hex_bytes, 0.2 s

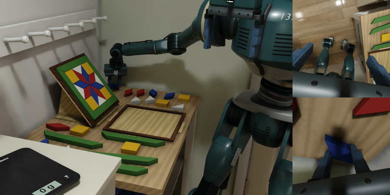R -147 545 1655, -10 94 33, -95 0 -30, 37. L 204 153 779, 0 100 0, -74 0 67, 110. Base. Camera 567, 1 35 94, 100 -4 0

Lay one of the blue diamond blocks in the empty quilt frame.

7D17FE77F800800800B12800800800800800800000800800800
